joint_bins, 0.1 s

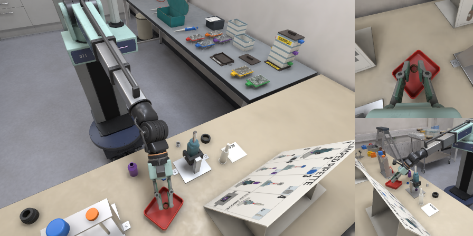R joints -3 78 138 149 -26 -33 -146, 946 -12 55, 73 -20 -65, -27 -96 0, 19. Torso joints 649. Base. Camera 1156 -105 681, -59 35 -72, 49 87 3

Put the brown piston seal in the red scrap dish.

128 126 128 128 127 130 130 0 128 128 128 128
